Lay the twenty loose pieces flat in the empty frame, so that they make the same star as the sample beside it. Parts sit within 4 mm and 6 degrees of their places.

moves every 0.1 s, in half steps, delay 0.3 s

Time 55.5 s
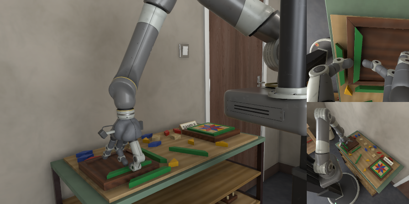C509 R475583435499600501438499579023t500476658i530621660m500522661r470624658e527430429

R519488542502456504500
R526494554504442505500
R529496560503434507500
R529500563503430507500
R528498565503430507500
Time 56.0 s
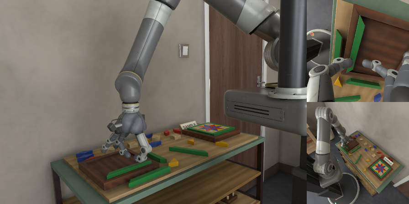C509 R479579443497600502420496560023t500476658i530625657m500522661r470624657e532426434

R528498565500430507500
R529498563500432507500
R528498562499434506500
R526498556497438505500
R522500551497446505500
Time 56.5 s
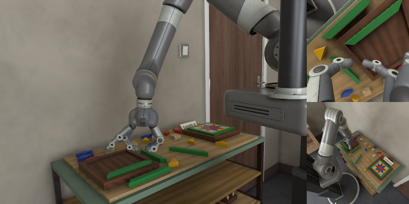C509 R487578461489599499401489497023t500476658i530625657m500522661r470624657e542424454

R520500548497452505500
R515500537498464503500
R513500529498478503500
R508500514499490502500
hold
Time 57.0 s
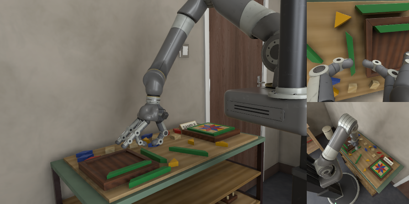C509 R493578476486599490418483445023t500476658i530625657m500522661r470624657e560429479

hold
hold
hold
R500516500
R500532500
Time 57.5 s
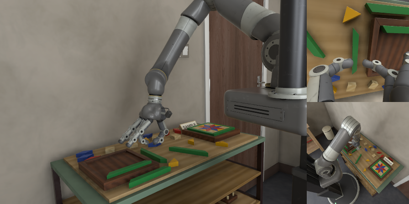C509 R494578477486598489421482441023t500476658i530625657m500522661r470624657e562430481

R500540500500502500500
R502538501
R501532498
R500524500
R500512500
